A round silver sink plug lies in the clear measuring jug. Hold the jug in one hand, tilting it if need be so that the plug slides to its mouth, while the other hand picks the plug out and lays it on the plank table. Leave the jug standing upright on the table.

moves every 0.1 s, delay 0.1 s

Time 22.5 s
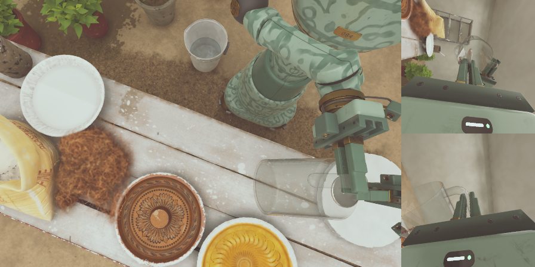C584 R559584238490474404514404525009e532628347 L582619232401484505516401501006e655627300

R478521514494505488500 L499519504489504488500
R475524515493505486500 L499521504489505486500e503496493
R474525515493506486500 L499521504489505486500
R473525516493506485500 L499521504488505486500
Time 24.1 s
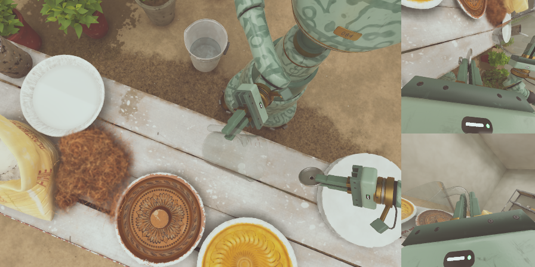C584 R514630265436470429457438565009e530633372 L581656237427568512456441567006e657624293

R474530516493506486500 L502521501488504486500
R474531517493506486500 L502521501488505486500
R474532517493505485500 L501520501488505486500
R475532516493505485500 L501520500488505486500
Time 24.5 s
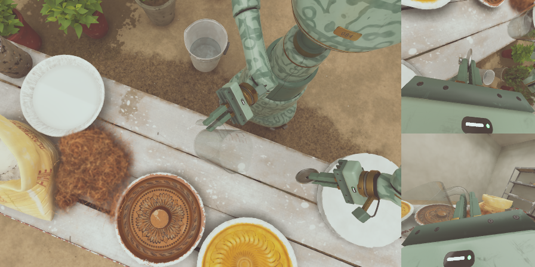C584 R503644272425478438451456575009e529633373 L582665237444583502451464579006e656625294

R475532516493506485500 L502520500488505486500
R475532516494506485500 L502520500488504486500
R475533516494505485500 L502520500488504486500
R475533517493506485500 L502519500488505486500
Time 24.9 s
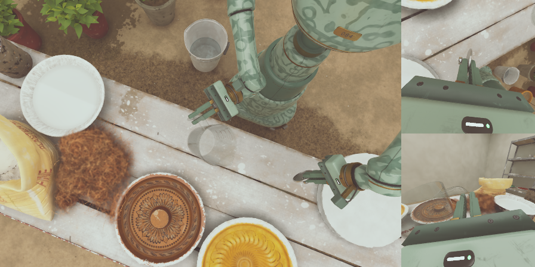C584 R492658279417489445449475582009e527632373 L583674237462592490452490587006e654625295

R475533517493506485500 L502519500488505486500
R476533516493505485500 L502520499488504487500
R477534515493505486500 L502520499488504486500
R481536512495504489500 L502519500489505486500
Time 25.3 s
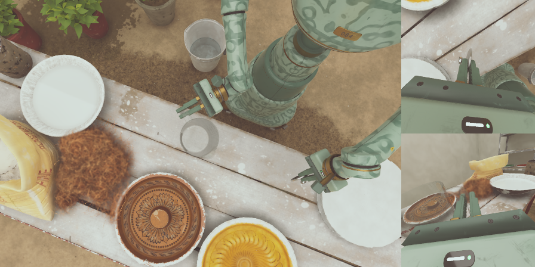C584 R481673286412502453453495588009e525632373 L583683236480595475458515590006e651626296

R486537507497503492500 L502518499488505486500
R493534503 L502518499488505486500
R498527500 L501517499488505487500
R499518500 L501518500488504487500
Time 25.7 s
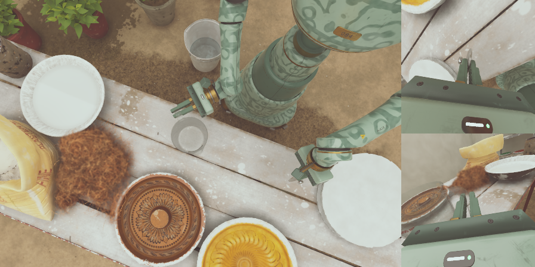C584 R476688288411508456456503590009e525631365 L584692236498591459471539588006e646625297

R500512500 L501518500489504487500
R501506501 L501522498492503490500
R500502501500500499500 L502527496495502494500
R500502501 L502525496
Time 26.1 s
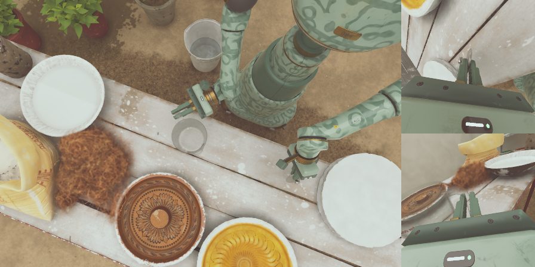C584 R476692288411508455456504589009e527630357 L584701235510584446483555582006e637624297

L501519499
L500510500
hold
hold
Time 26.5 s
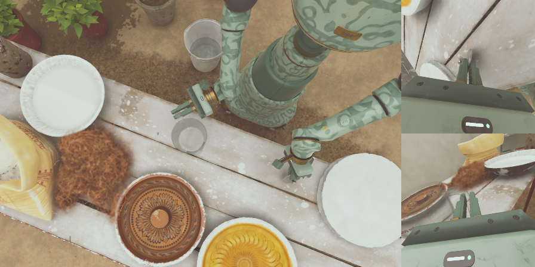C584 R476692288411508455456504589009e527630357 L585708234510583445484556581006e629621296

hold
R501502500501500500523 L500501500500500500516
R502502501 L500503501
R508500504 L500506507
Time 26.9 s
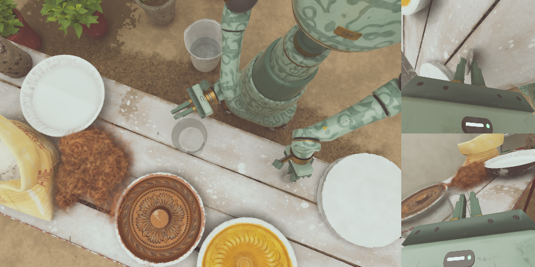C584 R476693288411509455455504589027e527630357 L585708234510583445484556581022e629621296

R515497509500500500500 L502511514
R522496512e503503520 L502518516
R527495514e504503522 L502521516
R529493514 L502517516
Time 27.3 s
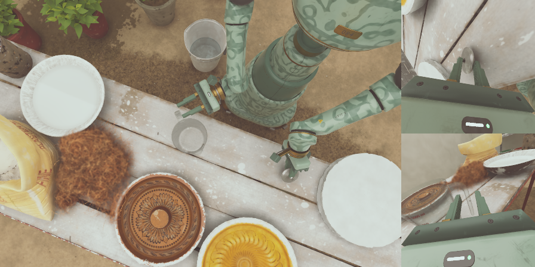C584 R483691293411509455456504589032e529631363 L584711240510581443484558580027e627621298

R530490512 L501507516
R527487512499500501500 L496486519
R523487513 L496470524
R518489511 L497465522
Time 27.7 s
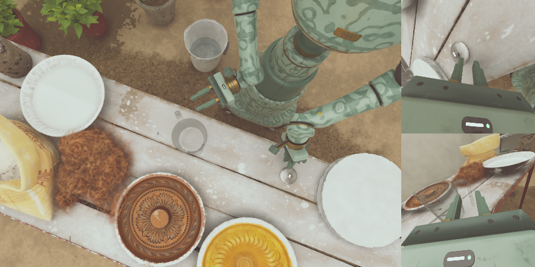C584 R495687298411509455455504589032e532633374 L583710247510583445484556581022e631624303

R513493507 L496466519
R507496503 L497473515
L498479511
L500488507
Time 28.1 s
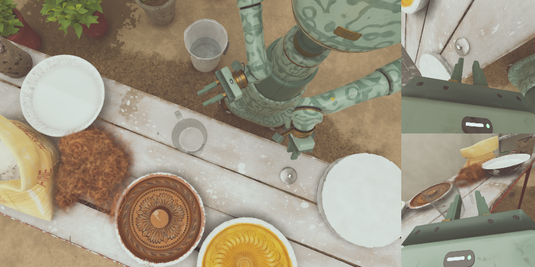C584 R500685301411508455456504589032e534633379 L582697255510583445484555582022e641629310

Le502500499
hold
hold
hold
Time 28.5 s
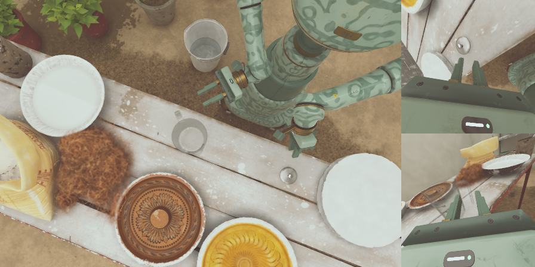C584 R500685301411508455456504589032e534633379 L582695256510583445484556581022e642630311

L499499501
L499499501
R500500499 L499499501
hold
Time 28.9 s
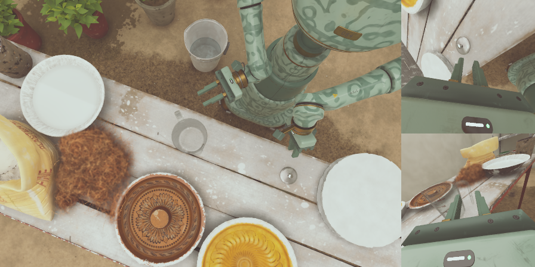C584 R500685301411508455456504589032e534633379 L582695256510583445484556581022e641630311

hold
hold
hold
hold
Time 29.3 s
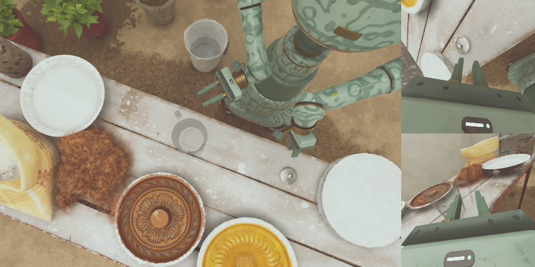C584 R500685301411508455456504589032e534633378 L582695256510583445484556581022e641630311

hold
hold
hold
hold
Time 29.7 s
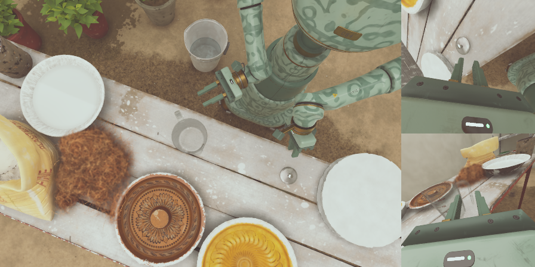C584 R500685301411508455456504589032e534633378 L582695256510583445484556581022e641630311

done
